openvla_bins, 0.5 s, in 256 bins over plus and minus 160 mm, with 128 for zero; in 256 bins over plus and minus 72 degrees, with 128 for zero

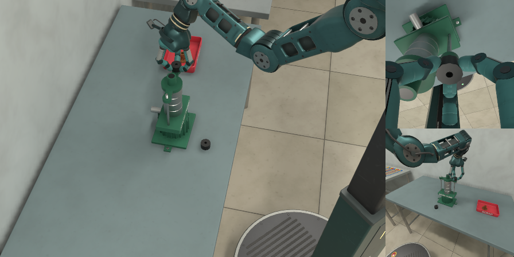R -51 -198 1553, 1 61 79, 91 -33 24, 24, tips 0 -21 151, 17 10 151, -18 10 151. Base. Camera 1363, 0 -61 -79

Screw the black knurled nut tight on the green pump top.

128 128 128 128 161 172 45 128 103 142 157 144 150 98 145 151 128 128 128
